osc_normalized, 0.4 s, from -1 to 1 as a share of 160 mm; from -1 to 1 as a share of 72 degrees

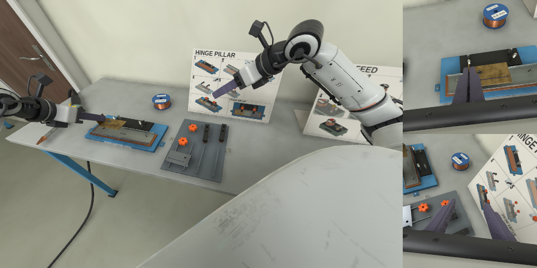R 486 -346 1064, 68 18 -71, 26 -97 1, 68. L 705 95 964, 48 -47 -74, -70 -71 0, 2. Base. Head -31 48. Camera 137 -41 1327, 57 -35 -74, -52 -85 0

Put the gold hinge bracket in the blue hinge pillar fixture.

[0.000, 0.000, 0.000, 0.000, 0.000, 0.000, -0.06, 0.257, 0.261, -0.183, 0.000, 0.000, 0.000, 1.00, 0.000, 0.000, 0.000, 0.000, 0.000]
